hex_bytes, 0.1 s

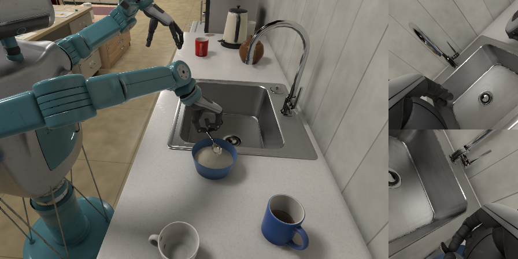R 59 484 603, 4 98 -21, 96 2 28, 0, tips 18 35 107, 19 53 108, 6 38 69. L -104 311 907, 0 100 0, -100 0 8, 96, tips 15 12 123, 21 -106 124, 4 -106 125. Camera 560, 2 61 79, 100 -3 0

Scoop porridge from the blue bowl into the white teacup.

8068037F2800800800FFF800800800800800800800800800800800800800800800000800800800800800800800800800
